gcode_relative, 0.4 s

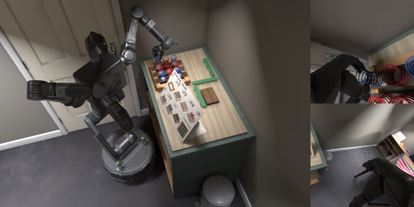R 398 -173 463, 0 0 -100, 100 0 0, 96, tips 15 -12 123, 21 106 124, 4 106 125, -13 107 122, -28 104 102. L -6 538 172, -8 -24 -97, 96 -26 -1, 40, tips 15 -20 124, 24 -74 125, 7 -75 125, -11 -43 56, -22 -42 51. Base. Camera 1108 -592 1607, -45 42 -79, 75 66 -8

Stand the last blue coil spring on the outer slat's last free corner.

T1 G91 G1 X-0.2 Y-0.4 Z0.0
T2 G91 G1 X0.2 Y-0.7 Z-13.8 A-0.1 B-0.1 C1.7 S24.9
